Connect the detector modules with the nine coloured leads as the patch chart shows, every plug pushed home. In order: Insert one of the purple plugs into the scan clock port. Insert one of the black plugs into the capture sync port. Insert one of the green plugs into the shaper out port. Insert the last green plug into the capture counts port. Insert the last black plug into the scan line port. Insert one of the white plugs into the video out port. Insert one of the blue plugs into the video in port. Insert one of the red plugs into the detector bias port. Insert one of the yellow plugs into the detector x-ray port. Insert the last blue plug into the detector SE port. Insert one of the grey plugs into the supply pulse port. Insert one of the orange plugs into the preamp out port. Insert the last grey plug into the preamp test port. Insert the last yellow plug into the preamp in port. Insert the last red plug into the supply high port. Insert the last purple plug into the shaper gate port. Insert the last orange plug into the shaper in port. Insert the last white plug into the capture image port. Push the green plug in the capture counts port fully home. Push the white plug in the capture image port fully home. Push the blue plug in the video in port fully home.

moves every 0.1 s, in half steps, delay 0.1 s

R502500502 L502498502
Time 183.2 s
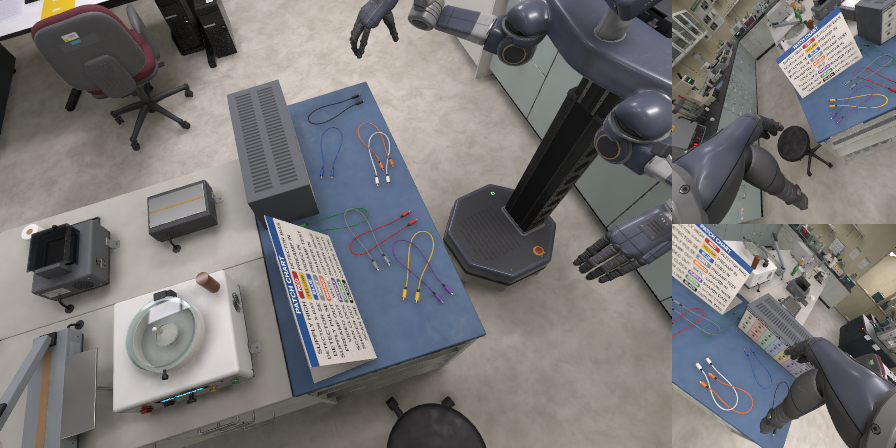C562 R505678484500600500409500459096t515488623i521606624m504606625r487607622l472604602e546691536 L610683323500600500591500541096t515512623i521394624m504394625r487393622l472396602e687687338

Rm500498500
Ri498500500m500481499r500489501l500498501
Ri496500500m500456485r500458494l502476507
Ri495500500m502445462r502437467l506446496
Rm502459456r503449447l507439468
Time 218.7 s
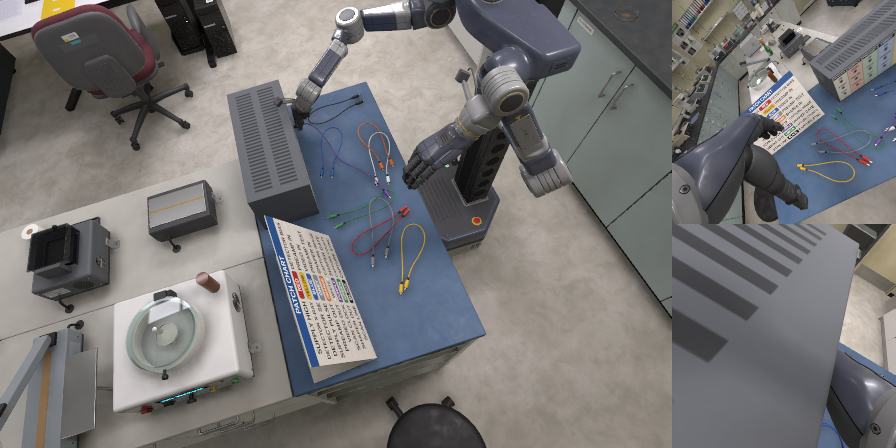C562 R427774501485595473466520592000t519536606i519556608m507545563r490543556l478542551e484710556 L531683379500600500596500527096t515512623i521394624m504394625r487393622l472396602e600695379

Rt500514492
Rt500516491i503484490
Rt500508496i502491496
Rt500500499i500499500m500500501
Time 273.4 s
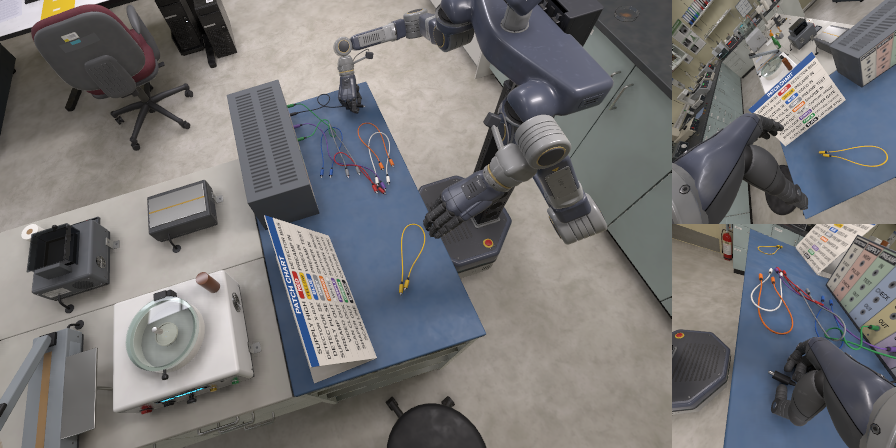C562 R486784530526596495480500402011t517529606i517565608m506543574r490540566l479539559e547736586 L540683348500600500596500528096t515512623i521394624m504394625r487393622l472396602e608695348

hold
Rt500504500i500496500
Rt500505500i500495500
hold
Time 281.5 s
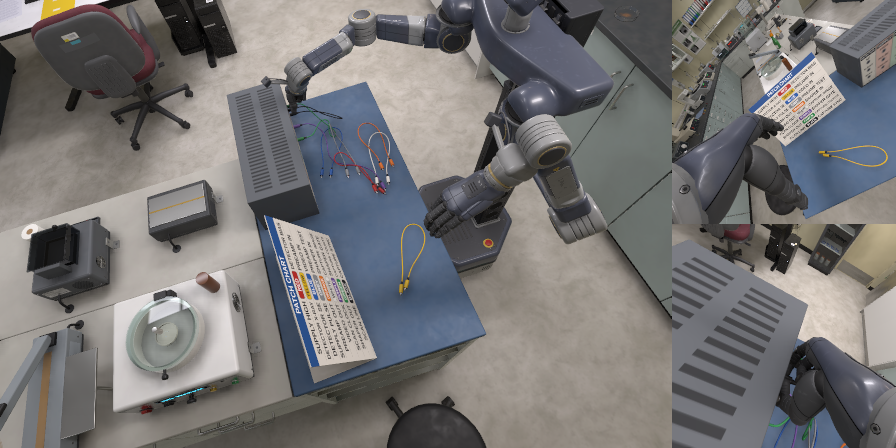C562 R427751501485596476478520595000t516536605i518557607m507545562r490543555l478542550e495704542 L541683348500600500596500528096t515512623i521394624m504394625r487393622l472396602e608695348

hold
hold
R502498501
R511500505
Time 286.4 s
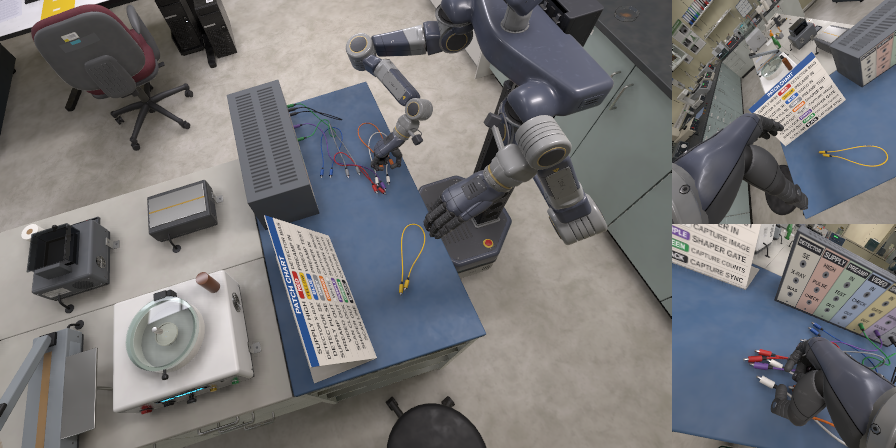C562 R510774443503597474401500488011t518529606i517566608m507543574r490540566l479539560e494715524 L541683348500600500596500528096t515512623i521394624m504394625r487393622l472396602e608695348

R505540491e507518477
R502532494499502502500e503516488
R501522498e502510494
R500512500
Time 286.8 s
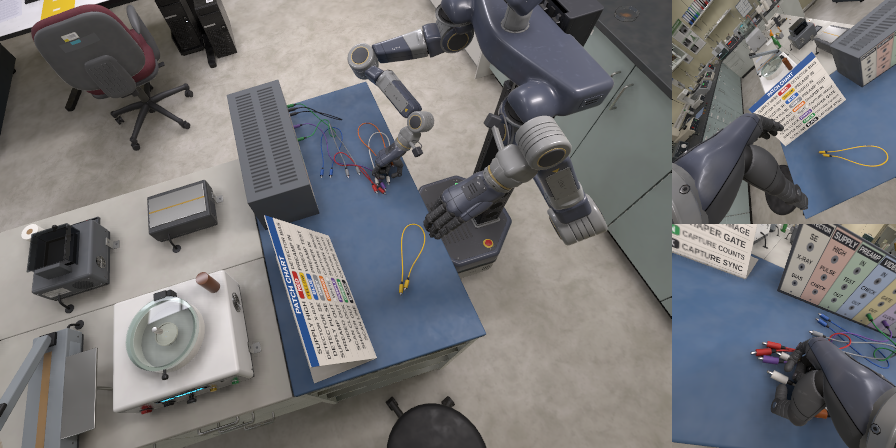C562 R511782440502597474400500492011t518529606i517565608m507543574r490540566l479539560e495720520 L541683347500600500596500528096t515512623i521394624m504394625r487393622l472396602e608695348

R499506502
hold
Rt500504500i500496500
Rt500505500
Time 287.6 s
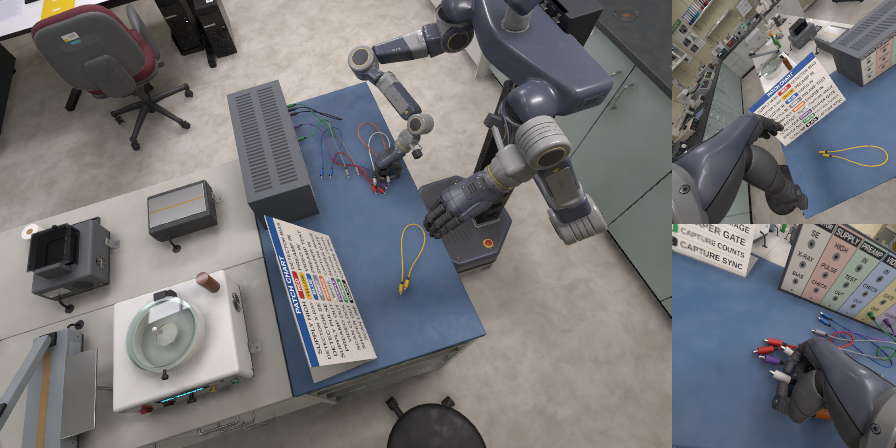C562 R510784440501597474400499492004t518533606i518561608m507543574r490540566l479539560e495721519 L540683348500600500596500528096t515512623i521394624m504394625r487393622l472396602e608695348

Rt499502500i500495500
Rt500501499i500497498
Rt501509496i502491495m500500498r500501498l500501498
Rt502516491i503485490m500500497r500500497l500500497
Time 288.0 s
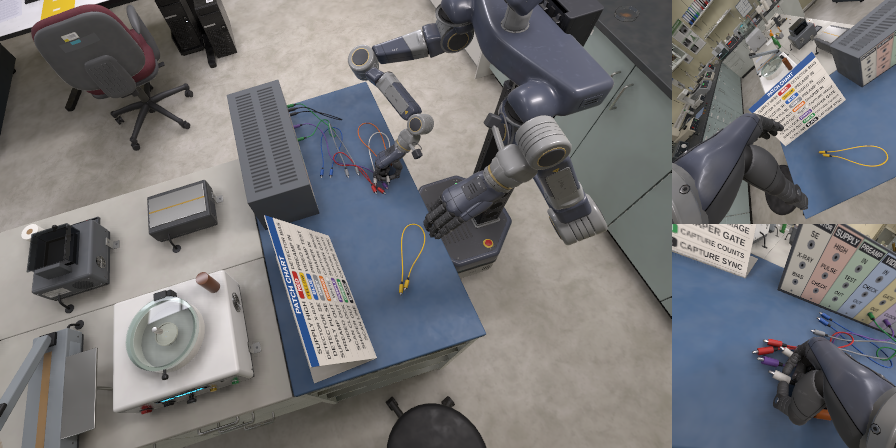C562 R510784440501597474400499492002t517534606i518558608m507543574r490540566l479539560e495721519 L541683347500600500596500528096t515512623i521394624m504394625r487393622l472396602e608695348

Rt502518490i503483490m500500497r500500497l501500497
Ri503484490m500500497r500500497l501500497
Rm500500497r500500497
Rm500500497r500500497l500500498
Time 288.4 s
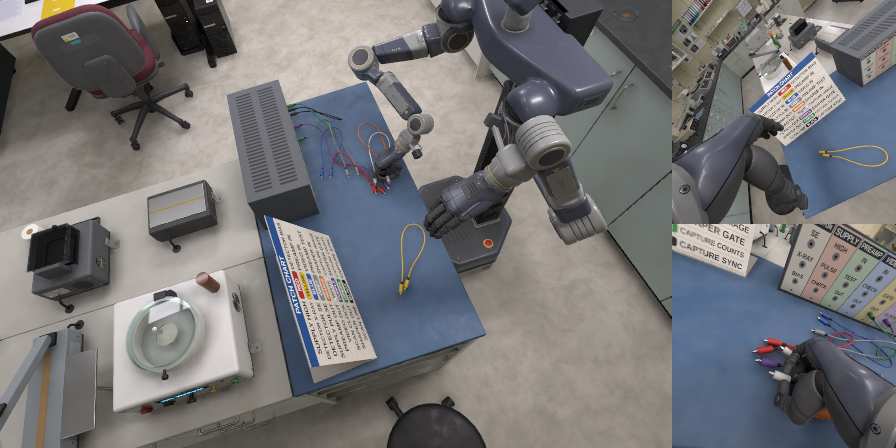C562 R510784440501597474400499492000t517536605i520557607m507544571r490540563l479539556e495721519 L541683348500600500596500528096t515512623i521394624m504394625r487393622l472396602e608695348

Ri503484490m500500497r500500497l500500498
hold
Rm500500497r500501497l500501498
R503498503
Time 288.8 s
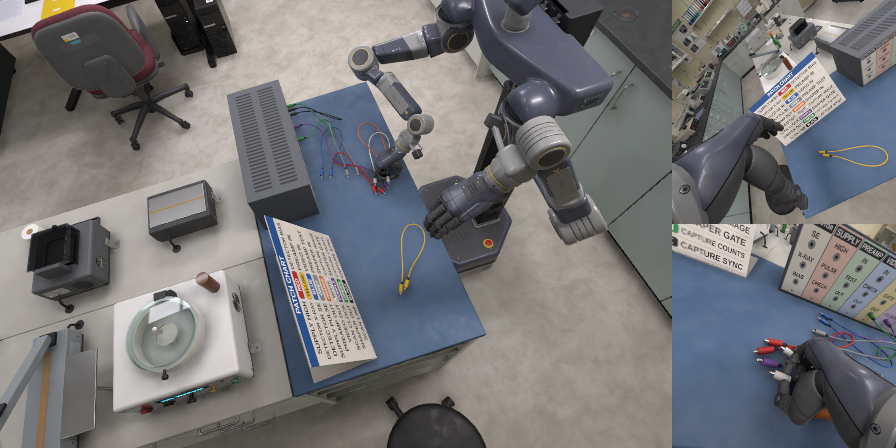C562 R510784440501597474400499492000t517536605i519557607m507544567r490540559l479539554e495721519 L541683347500600500596500528096t515512623i521394624m504394625r487393622l472396602e608695348

R503488503i503483490m500500497l500501498
R501470504m500501498r499501499
R494446507499504498500t503514492i503485491m500501498r499501499l500501499
R482430513499512498500t502510495i502489494m500501498r500501498l500501499e492466514
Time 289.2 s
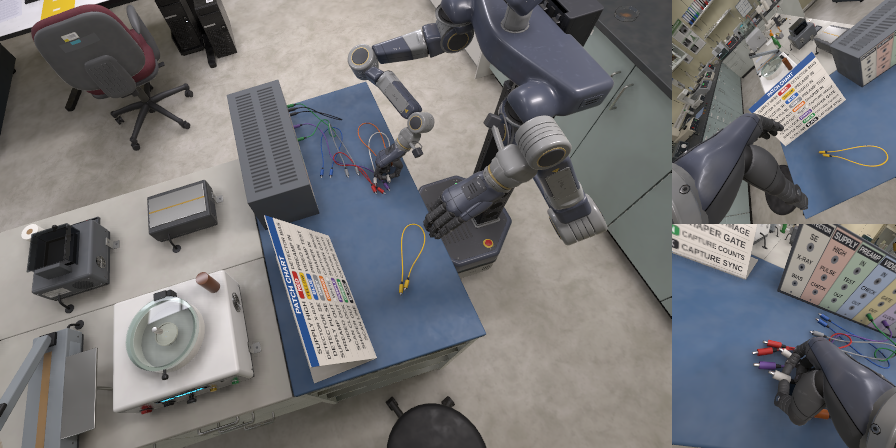C562 R510781440502597474400500492000t517536605i519556607m507544564r490541557l479540552e495720520 L541683347500600500596500528096t515512623i521394624m504394625r487393622l472396602e608695348

R463428527499524496500t501507497i501492496r500501499e494466519
R445440538500538494500t501508496r500501499l500501499e496476528
R430464548498554491500t502510494i500490494e500492529
R417484555498566491500t502512494i502489494r500501500
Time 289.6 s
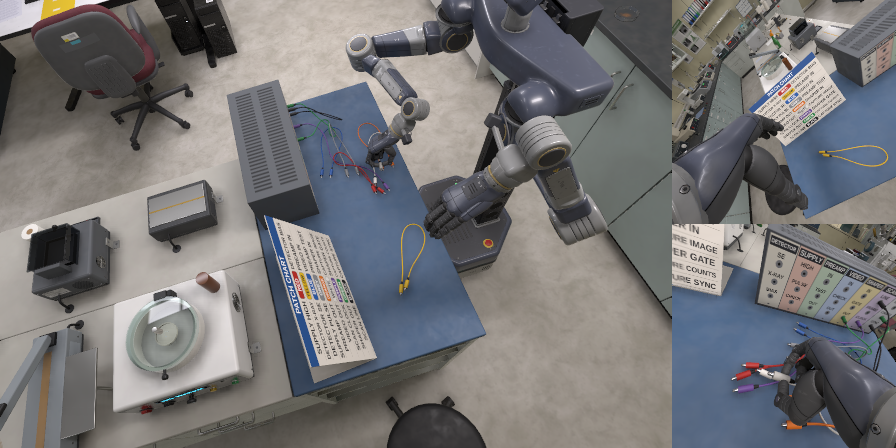C562 R502767445500596474401503510000t517535606i519556608m507545562r490542556l478542551e493713525 L541683347500600500596500528096t515512623i521394624m504394625r487393622l472396602e608695348

R413494558496572491500t501510495i501490495
R412498560495574490500t501508496i498492496e506518523
R412500560494574492500t502510495i499491495m500500501e505512520
R414500559493572494500t502509496i501491495e504510516
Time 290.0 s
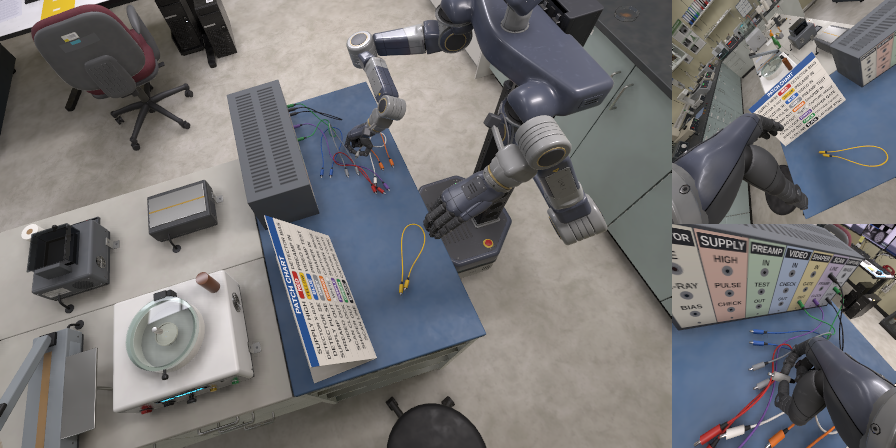C562 R483764457493596472420511559000t516536606i519556608m507545562r490543556l478542550e494716531 L540683348500600500596500528096t515512623i521394624m504394625r487393622l472396602e608695348

R417504557491568495500t502508496i501492495e504510509
R424512553493560496500t502510495i501490494e504512509
R437526544495544496500t502512494i502489493e505516506
R451534534496528499500t502514493i503487492e505514506
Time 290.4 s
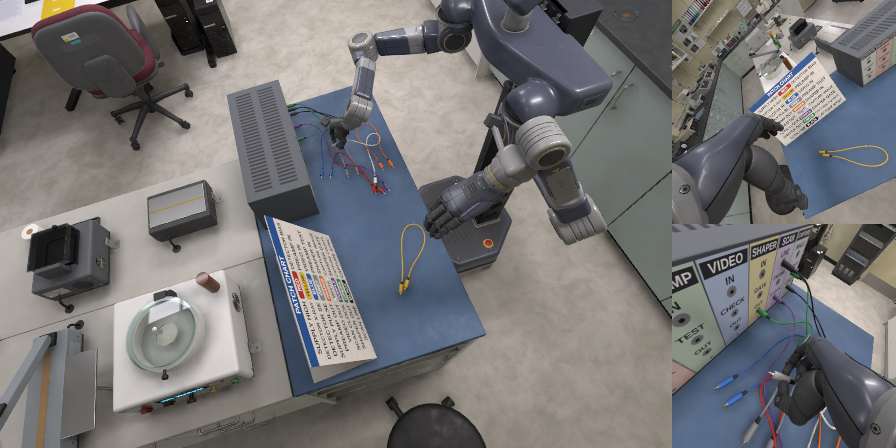C562 R464766469484595473460519590000t517535606i519556608m507545563r490543556l478542550e495719534 L541683347500600500596500528096t515512623i521394624m504394625r487393622l472396602e608695348

R467532520498514501500t502514492
R482524511t502512494i503488493
R494512505t502508496i502492495m500500499
Rt501508496
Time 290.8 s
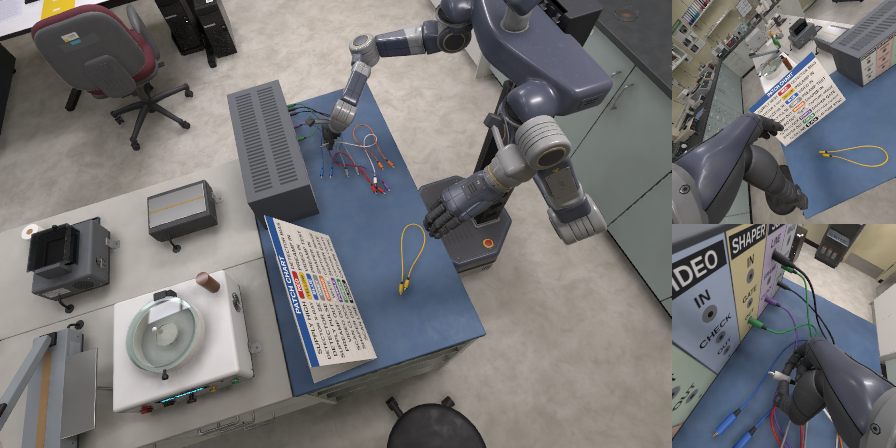C562 R456773474481595474473521594000t517536606i518556608m507545563r490543556l478542550e496722535 L540683348500600500596500528096t515512623i521394624m504394625r487393622l472396602e608695348

hold
hold
R499498502
R488500499501502498500
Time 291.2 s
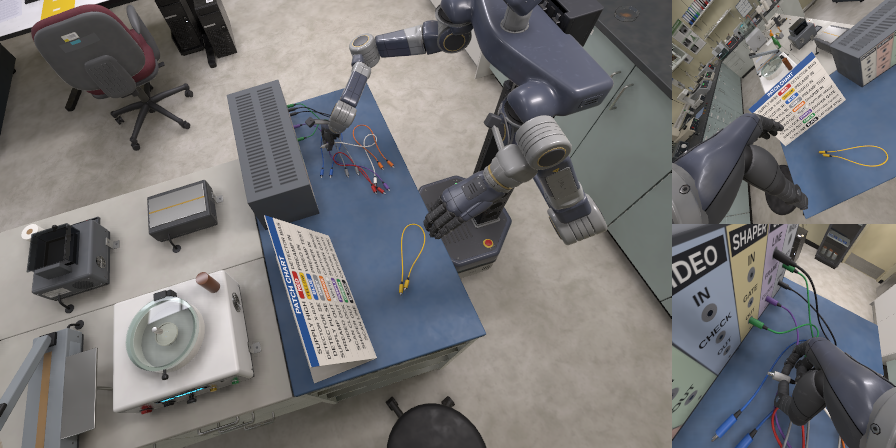C562 R456773474481594474473521594000t517535606i520556608m507545562r490543556l478542550e496722535 L541683347500600500596500528096t515512623i521394624m504394625r487393622l472396602e608695348

R476500495501506496500
R467500493502508494500
R460500493502510492500
R466500494502508494500
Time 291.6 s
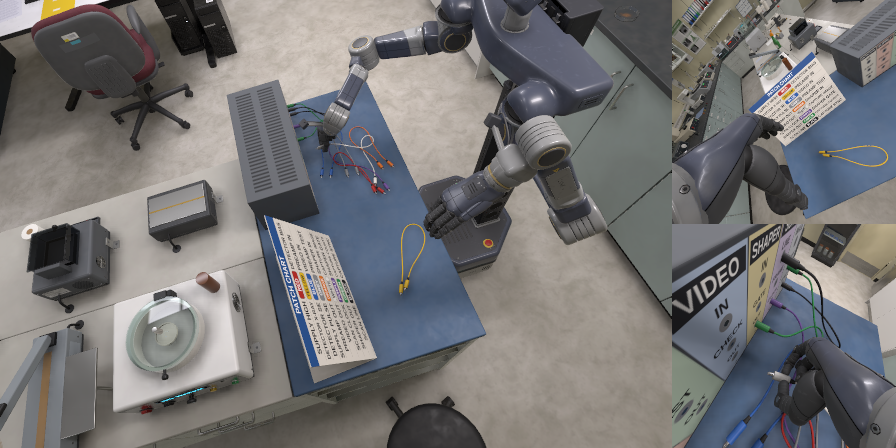C562 R451773473482595475477521595000t517535606i520556608m507545562r490543556l478542550e495721531 L541683348500600500596500528096t515512623i521394624m504394625r487393622l472396602e608695348

R478500496501506496500t501509495i501491495m500500501
R490498499t501508496
hold
hold
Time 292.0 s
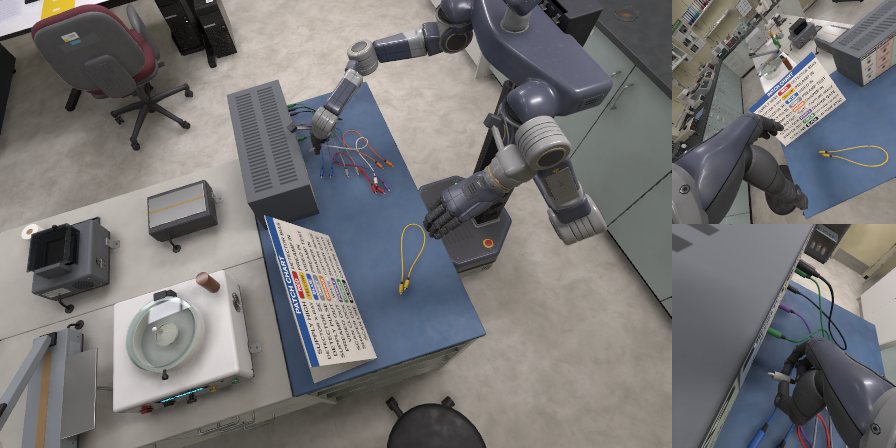C562 R445774471485596477482520596000t516535606i519556608m507545563r490543556l478542550e495720525 L540683347500600500596500528096t515512623i521394624m504394625r487393622l472396602e608695348

hold
R492500500498502499500
R482502497499504498500
R480500496
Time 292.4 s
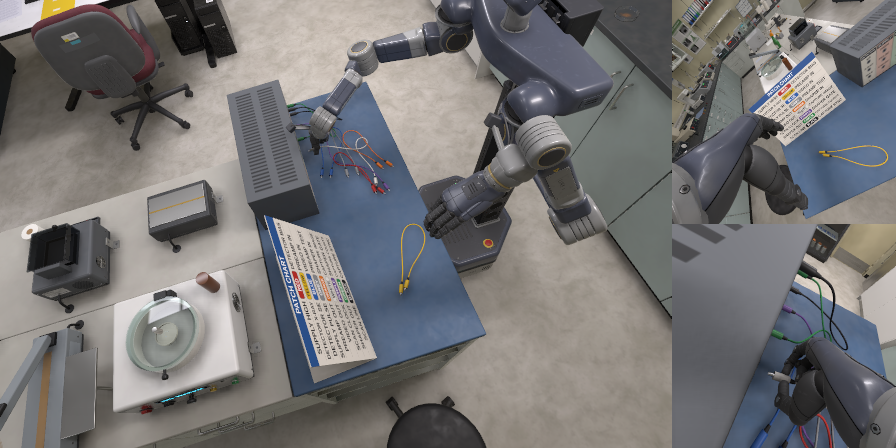C562 R444774471485596477483521596000t516535606i519556608m507545563r490543556l478542550e495720524 L541683348500600500596500528096t515512623i521394624m504394625r487393622l472396602e608695348

R482498497
R484498497
R488500499
R490500499
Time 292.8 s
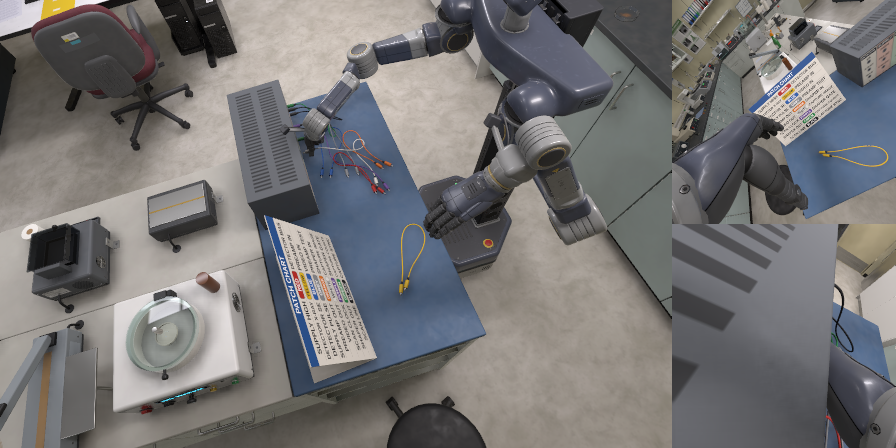C562 R440774470486596477484521597000t516535606i519556608m507545563r490543556l478542550e494718520 L541683347500600500596500528096t515512623i521394624m504394625r487393622l472396602e608695348

R492498500e499492489
R492498498e498488487
R491498495t502509496
R491498493t502511495i501489494
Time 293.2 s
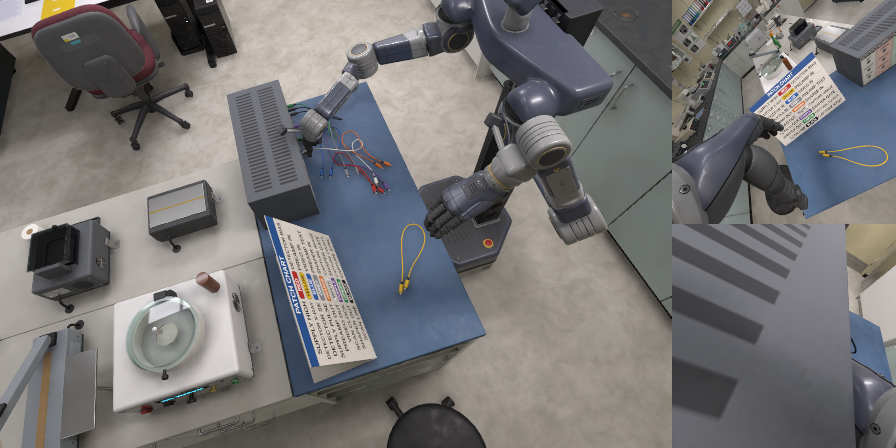C562 R438774469486596477484521597000t516535606i519556608m507545563r490543556l478542550e494717518 L541683348500600500596500528096t515512623i521394624m504394625r487393622l472396602e608695348

R490498493t503513493i502487492
R488498492t503514492i503486491
R488498492t504516491i504484489
R485498494499498502500t504517491i504482488
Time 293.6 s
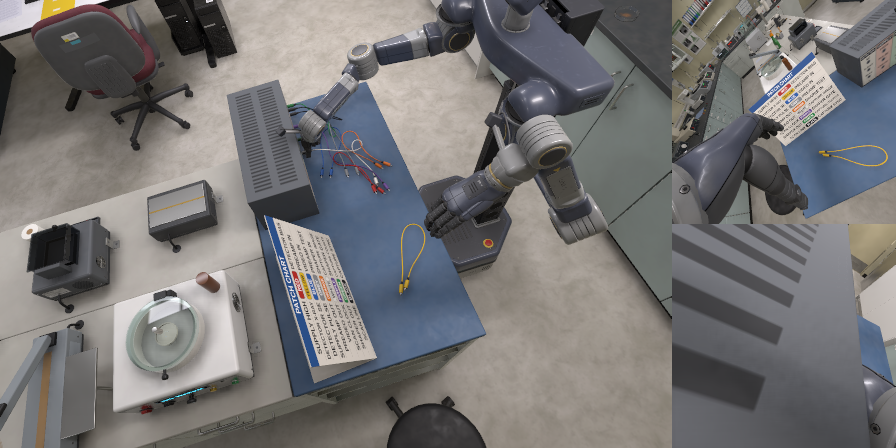C562 R437774468486596477485521597000t515536605i519557608m507545563r490543556l478542550e494716516 L541683348500600500596500528096t515512623i521394624m504394625r487393622l472396602e608695348

R483498493
Ri504483489
hold
hold
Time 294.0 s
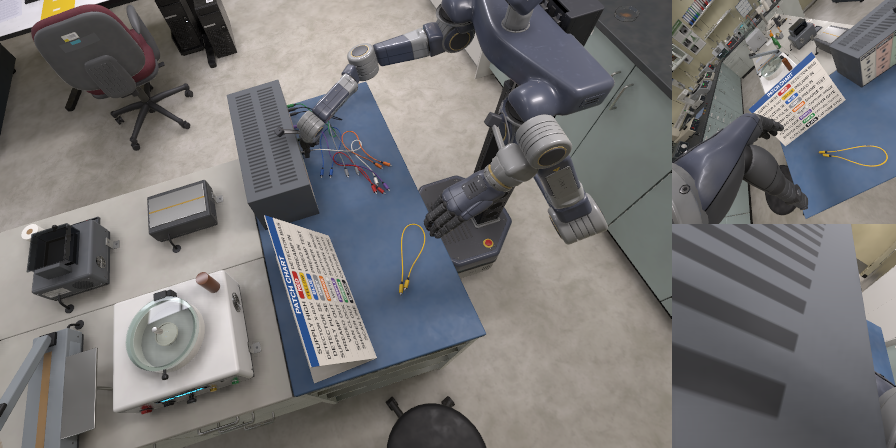C562 R436774468485596477484520597000t514537605i518557608m507545563r490543556l478542550e494716515 L541683348500600500596500528096t515512623i521394624m504394625r487393622l472396602e608695348

R502498501
R510500507
R510500507
Rt503515491i503484490
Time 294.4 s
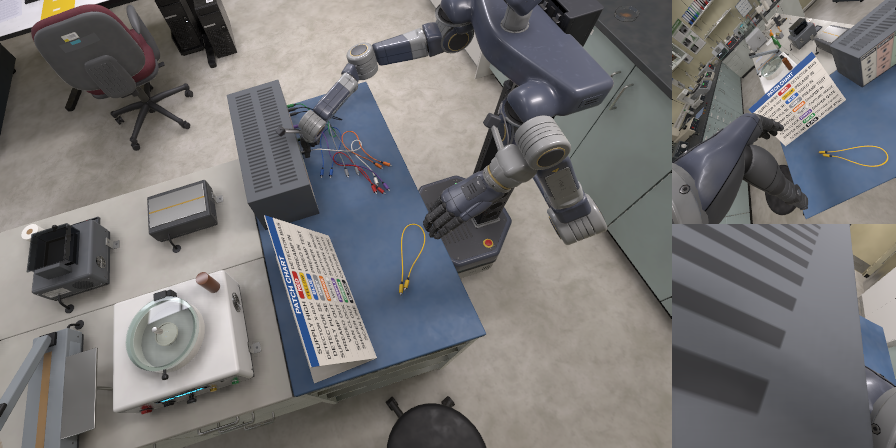C562 R436774468485596477483521596000t516537606i518557608m507545563r490543556l478542550e494717517 L540683347500600500596500528096t515512623i521394624m504394625r487393622l472396602e608695348

Rt503516490
Rt503517490i503483489
Rt502513493i502486492
Rt500505498i500495498
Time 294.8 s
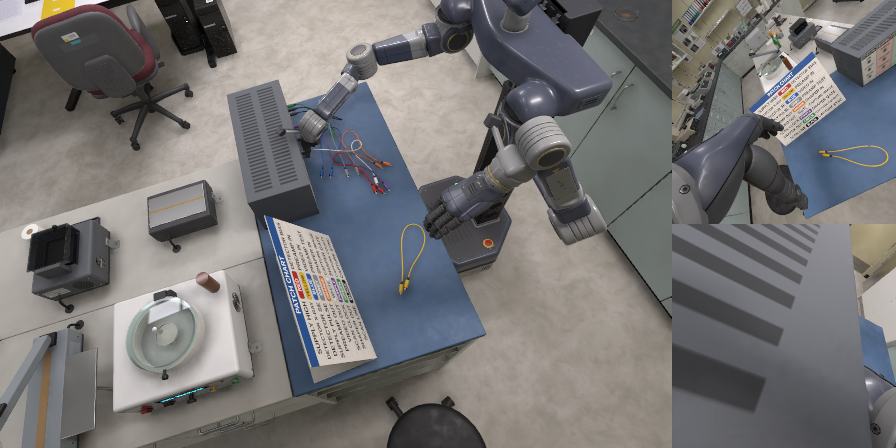C562 R436774469485596477483521596000t517537606i520557608m507545563r490543556l478542550e494717517 L541683347500600500596500528096t515512623i521394624m504394625r487393622l472396602e608695348

Rt500499500i500501500
Rt500498500i500502500
Rt500497500i500503499
Rt500496500i500504499
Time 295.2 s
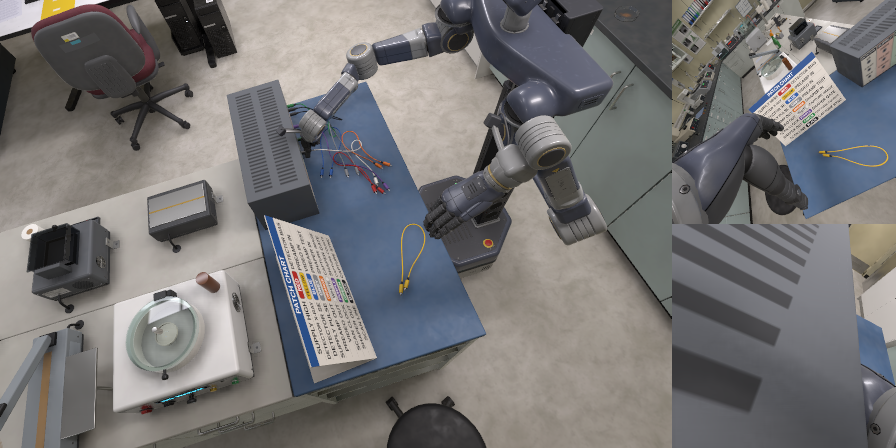C562 R437774469485596477484521596003t517534606i519559608m507545563r490543556l478542550e494717517 L541683347500600500596500528096t515512623i521394624m504394625r487393622l472396602e608695348

Rt500493501i499508500m500499505r500498504l500498504
Rt501496500i499506500m500499506r500499504l500499503
Ri499503500m500500506r500498507l501498506
Rm500500506l501499502
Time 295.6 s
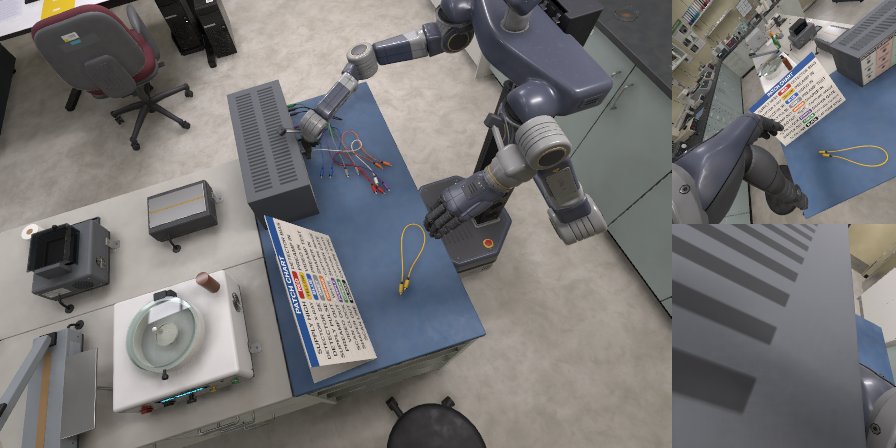C562 R437774469485596477484521596012t517528607i518566608m507544568r490542559l478541553e494717518 L541683348500600500596500528096t515512623i521394624m504394625r487393622l472396602e608695348

R503496503m500500505r500500503l501498503
R507490504r500500502l501499503
R513482506m499500502r500500502
R526470510l500500502
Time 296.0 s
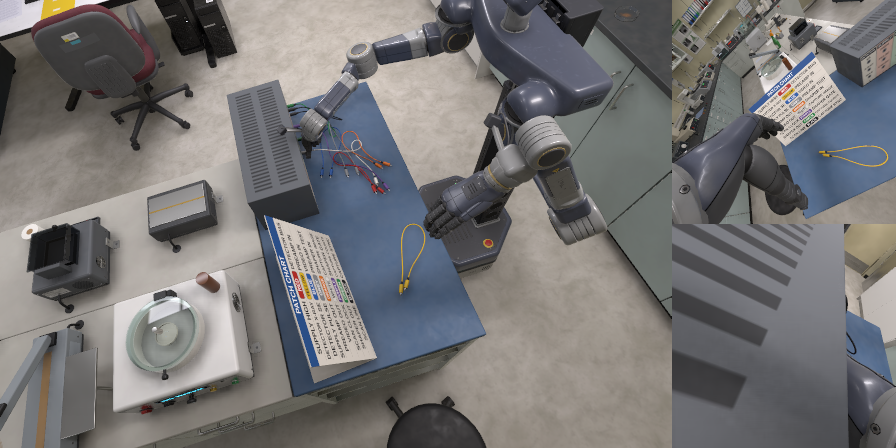C562 R438773469485596477484521596011t517528606i518566608m507544573r490541564l479539558e494717518 L541683347500600500596500528096t515512623i521394624m504394625r487393622l472396602e608695348

R540462512500496500500t500501500m500500501r500500502
R559464513502490501500t500503499i500497499m500500499r500500501
R573470513504484501500t500502500i500498500m500500501e502498544
R580482511504472501500t500503499i500496499m500500499r500500499e503498547
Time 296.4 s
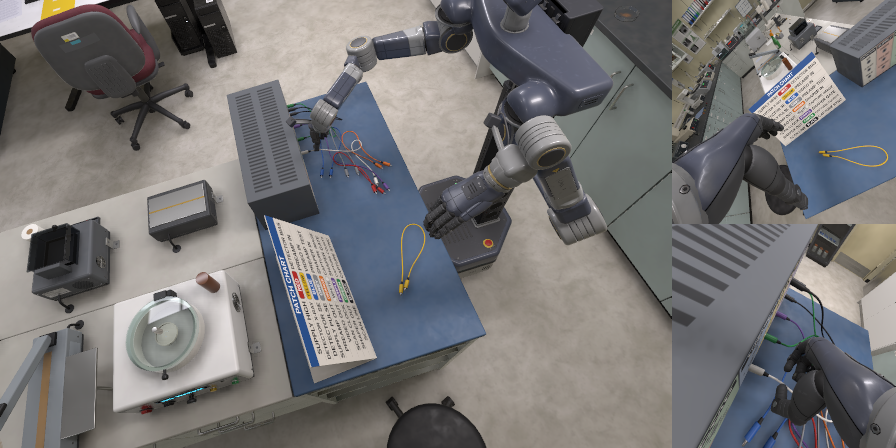C562 R448765471486596477478520596009t517530606i518564607m506544574r490541566l479539559e494716525 L541683348500600500596500528096t515512623i521394624m504394625r487393622l472396602e608695348

R580494504505458504500t500499500i499500500m500500501r500499500e503484549
R562504495507446506500t500502499i500497499m500500499r500500499e502478538
R540510484507438506500t500499501i500501501m500500501r500500501e502480530
R523512478506434508500e503486526
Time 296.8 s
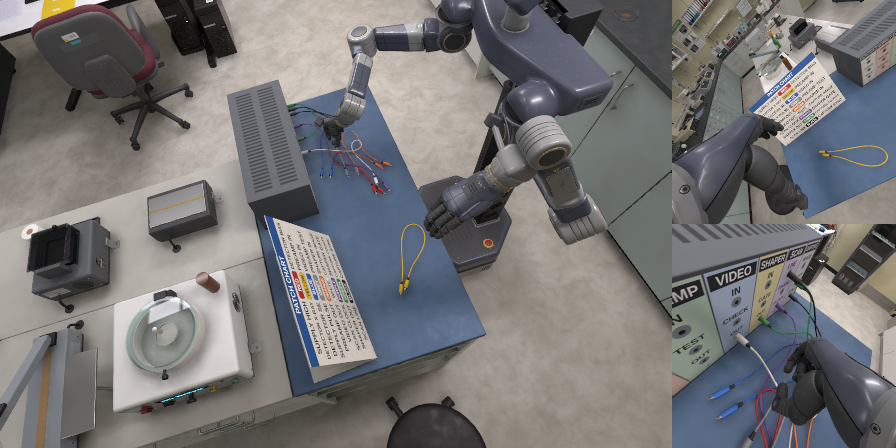C562 R463764471489597477446514583007t517531605i518563607m506544573r490540565l479539559e494713535 L541683348500600500596500528096t515512623i521394624m504394625r487393622l472396602e608695348

R512512474505432510500e504488524
R504512470503432511500l500500501e507502527
R501512469501432511500
R489510468499438510500
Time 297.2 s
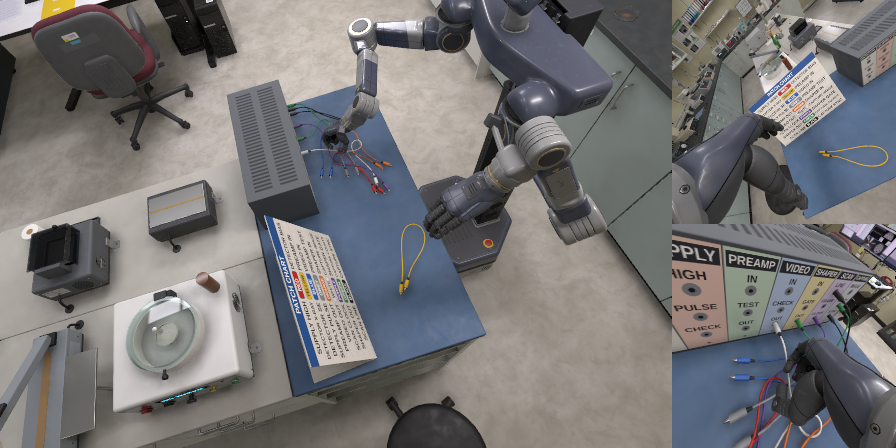C562 R465768464494597477411506546008t517530606i518564608m506544574r490540566l479539560e495711541 L541683347500600500596500528096t515512623i521394624m504394625r487393622l472396602e608695348

R475510466497448510500
R471508471496464507500
R476504481497480503500
R488502490499492502500
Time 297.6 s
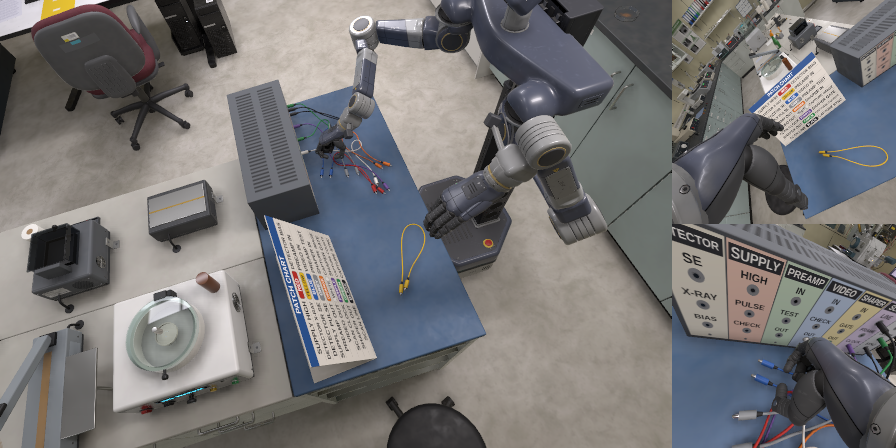C562 R460770457497597474401500513008t517530606i518564608m506544574r490540566l479539560e497713545 L540683348500600500596500528096t515512623i521394624m504394625r487393622l472396602e608695348

hold
hold
hold
R501514498498502499500e498500493
R502532492
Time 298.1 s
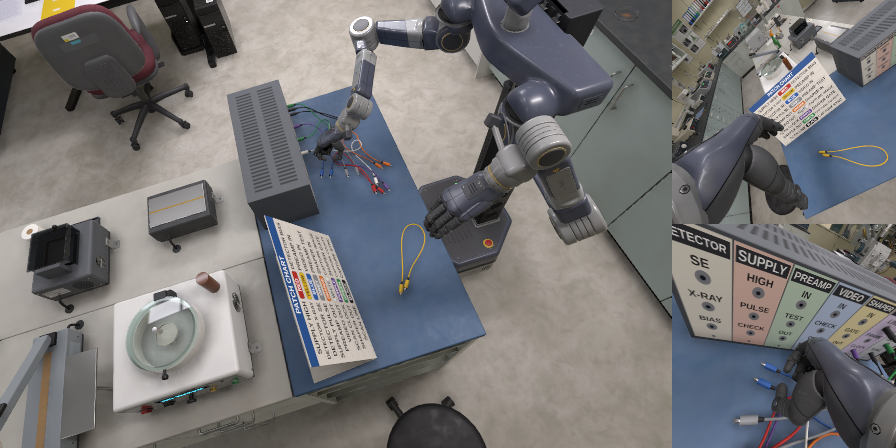C562 R459770456497597474401500511008t517530606i518564608m506544574r490540566l479539560e497713544 L541683348500600500596500528096t515512623i521394624m504394625r487393622l472396602e608695348

R502542486500504500500
R503546484500504500500
R501542490
R500532494
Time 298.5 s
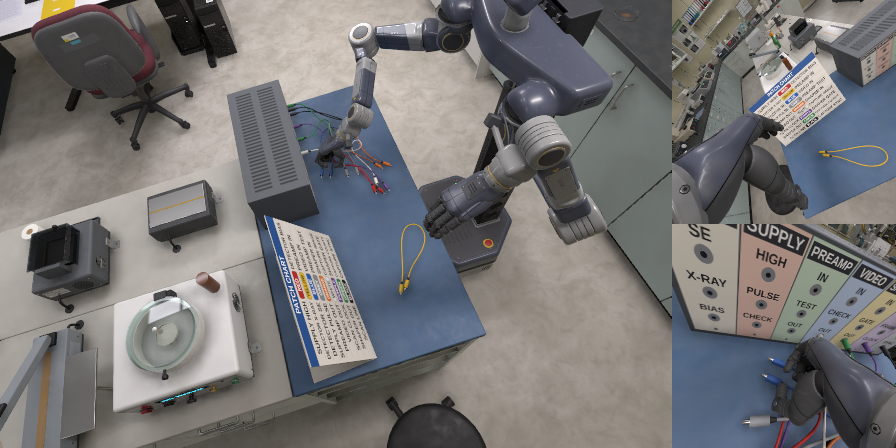C562 R459779453497597474401501513008t517530606i518564608m506544574r490540566l479539560e496717540 L540683347500600500596500528096t515512623i521394624m504394625r487393622l472396602e608695348

R501520498
R502518501e500504494
R499518502t500505500i500496501
hold
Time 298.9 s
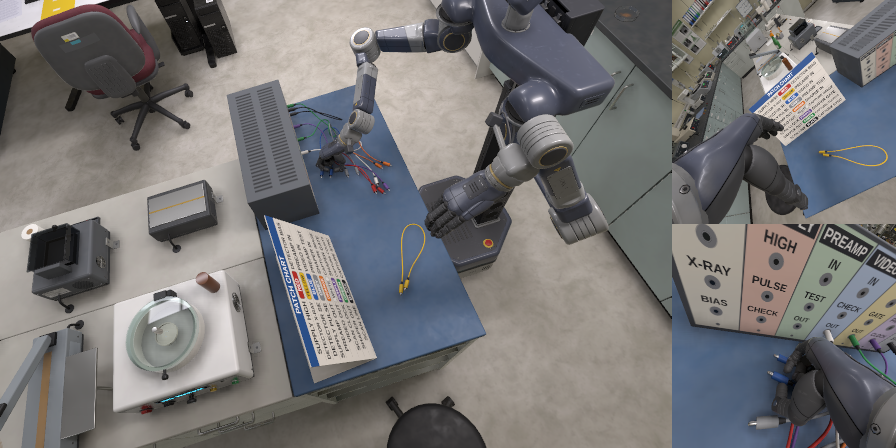C562 R459782452495596474401499514008t517530606i518563607m506544574r490540566l479539560e496719539 L541682348500600500596500528096t515512623i521394624m504394625r487393622l472396602e608695348

Ri500497501
Rt500502500i500497501
Rt500498499i499502501
Rt500502497i500499500m500500499r500500498l500501499
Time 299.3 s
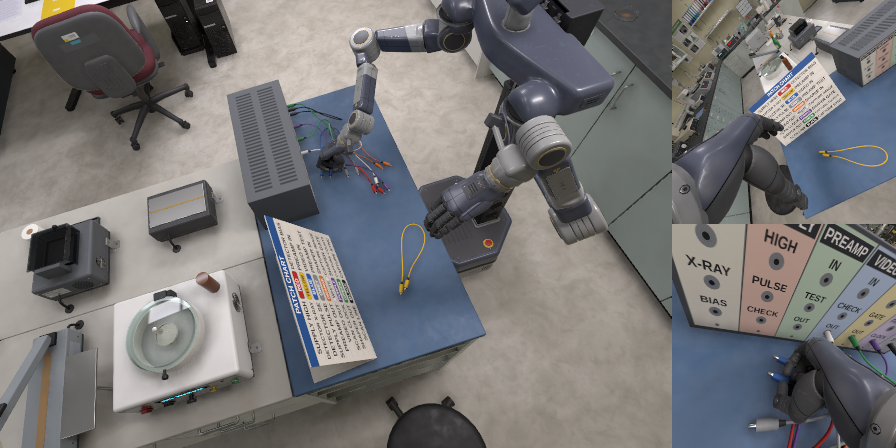C562 R459782452494596474401498514001t517534607i519557606m506544574r490540566l479539560e496719539 L541683348500600500596500528096t515512623i521394624m504394625r487393622l472396602e608695348

Ri500501501m500500498l500501498
Rt501504498i500500502m500500497r500500497
Ri500497500l501500498
Rt500502500i500496499m500500498r500500498
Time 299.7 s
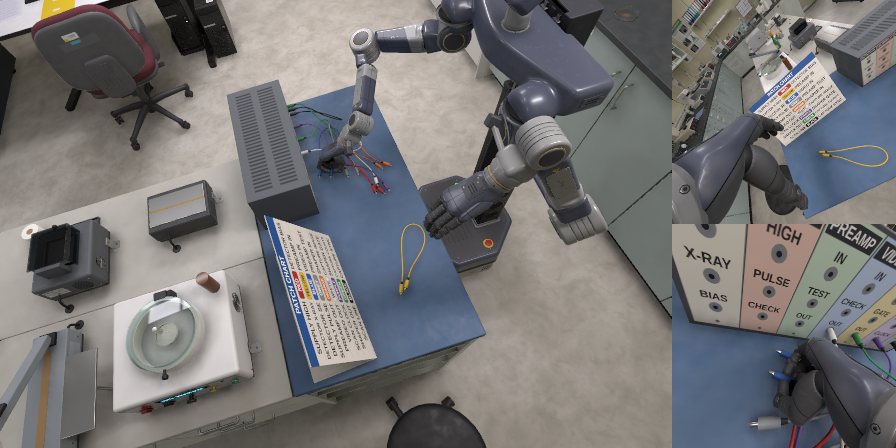C562 R459784452496596474401500513000t518535604i519558606m506544572r490540564l478540558e496720539 L540683347500600500596500528096t515512623i521394624m504394625r487393622l472396602e608695348

R503502503t500503500i501495498m500500498l500500498
hold
Rt500501500i500498500m500499500l500501500
Rt500499500i499501500m500500501r500500501l500500501
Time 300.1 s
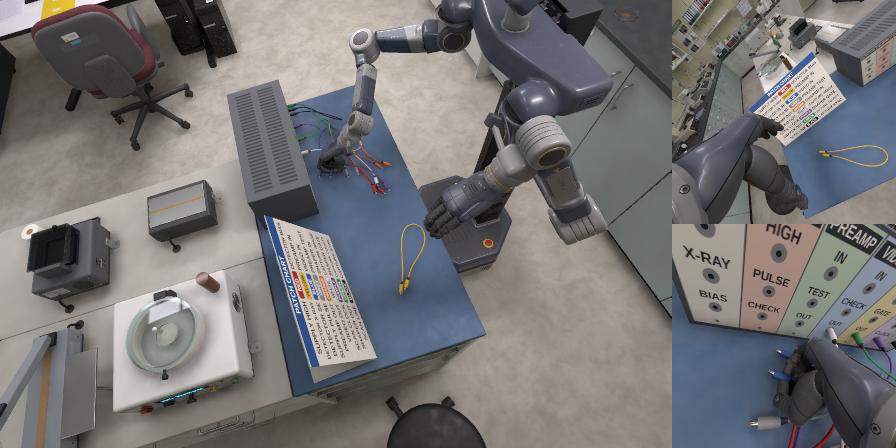C562 R459784452497596474401500513000t518535605i519557606m506544570r491540562l478540556e496720539 L541683347500600500596500528096t515512623i521394624m504394625r487393622l472396602e608695348

Rt500498500i499502500
Rt500496501i499503500
Rt500495501i499504500
Rt500493502i499509501m500500502r500500501l501500501
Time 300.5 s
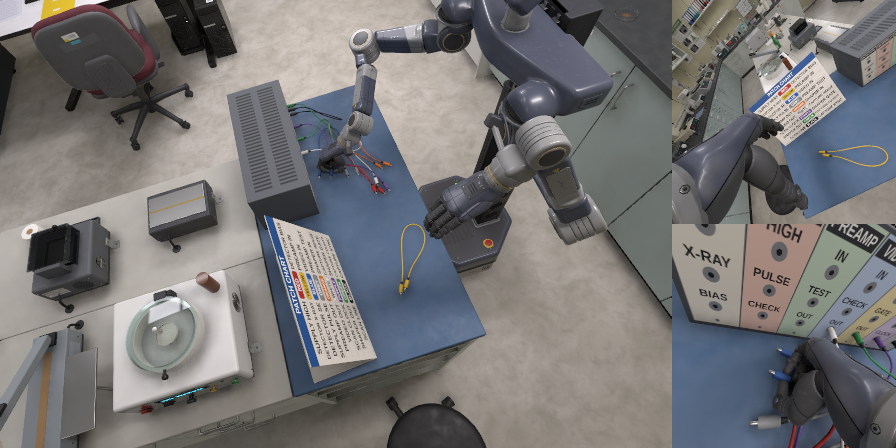C562 R459784452497596474401500513003t518533605i518559606m506544571r491540563l478540557e497720539 L541683347500600500596500528096t515512623i521394624m504394625r487393622l472396602e608695348

Rt499491502i499510501r500500502
Rt499492502i499509501m500500502l500500502
Rt498493501i499506501m500500502
Rt499498501i499501501r499500501
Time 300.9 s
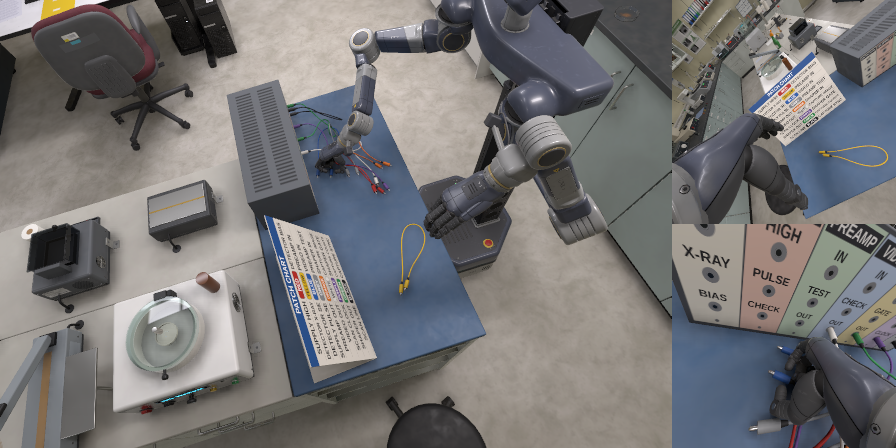C562 R459784452497596474401500513015t518526606i517569607m506544573r491540565l479540558e497720539 L541683348500600500596500528096t515512623i521394624m504394625r487393622l472396602e608695348

R503492505t499504499i500496499m499500500
R504478509t501512497i502489496m500500497r500500498l501500498
R502456513t502518493i503483492r500500497
R503440518t502516495i503486494m500500497l501500497e497466518
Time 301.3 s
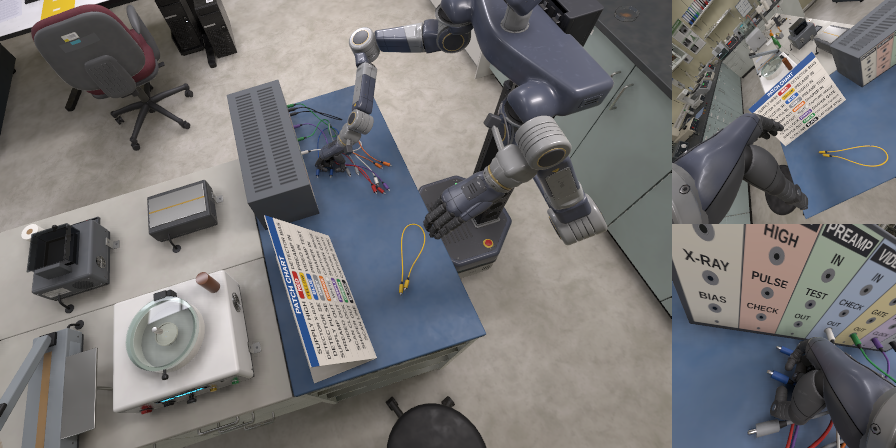C562 R459782452497596474401500513011t517529605i518566606m506543573r490540565l478540559e497719540 L540683347500600500596500528096t515512623i521394624m504394625r487393622l472396602e608695348

R503444518t500493503i499505504m500500503r500500502l500499502e497466516
R502460513t499488505i498510506m500500502r500500502l500500502e499478510
R502480507t499488505i498510506m500500502r500500502l500500502
R501492504i499504502m500500501r500500501l500500501
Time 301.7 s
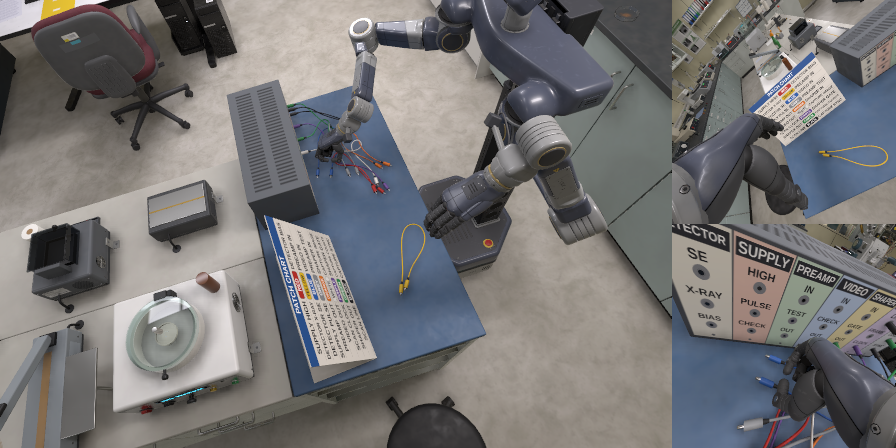C562 R460771455497596474401500513005t518533605i519561606m506543573r490540565l479539559e496713543 L541683348500600500596500528096t515512623i521394624m504394625r487393622l472396602e608695348

hold
hold
R493498504498512501500
R482498505496524501500
